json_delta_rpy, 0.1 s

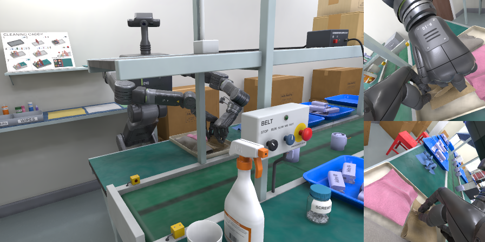R 527 99 43, 16 -1 -99, 3 100 0, 0, tips 14 34 126, 23 47 125, 9 50 127, -10 43 56, -22 42 51. L 612 94 44, -2 0 -100, -5 100 0, 0, tips 16 -31 124, 23 -45 124, 7 -45 124, -10 -43 56, -22 -42 51. Base. Camera 1482 -620 461, -83 49 -27, 51 86 -5

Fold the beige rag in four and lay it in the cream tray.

{"right": {"position": {"x": 0.1, "y": -3.3, "z": -3.7}}, "left": {"position": {"x": -0.2, "y": -2.6, "z": -2.8}}}
